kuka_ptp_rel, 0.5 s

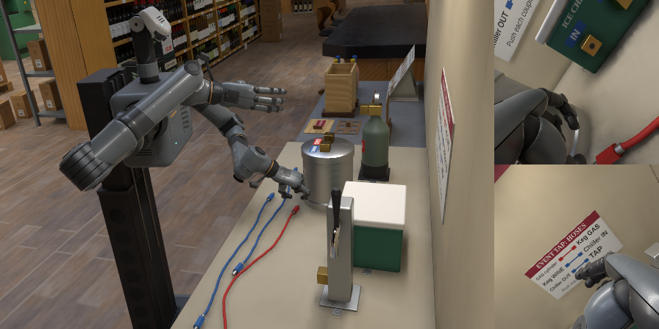R joints -9 91 46 144 -108 51 -43, 435 -124 513, 53 82 -23, 82 -56 -13, 96, tips 17 -13 122, 29 106 123, 6 107 125, -18 107 121. L joints 27 36 -70 113 -13 -84 65, 495 68 57, 20 29 -93, -97 17 -16, 18, tips 18 -23 108, 26 -70 109, 6 -44 75, -13 -40 67. Torso joints 682. Base. Camera 611 -1353 872, -18 89 -42, 98 16 -9

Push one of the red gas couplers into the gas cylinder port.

R: PTP_REL {A1 -0.02, A2 -0.05, A3 0.02, A4 0.08, A5 -0.04, A6 0.03, A7 0.03}
L: PTP_REL {A1 -0.90, A2 -2.83, A3 -3.18, A4 -9.73, A5 -3.30, A6 5.38, A7 5.40}
L: GRIP(17.9)
